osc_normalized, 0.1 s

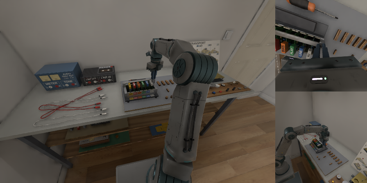R 593 -97 115, 1 0 -100, 43 -90 0, 8. Base. Camera 7 134 504, 75 -15 -65, -19 -98 0

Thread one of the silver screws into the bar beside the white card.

[0.000, 0.000, 0.003, 0.001, 0.001, -0.325, 1.00, 0.000, 0.000, 0.000]
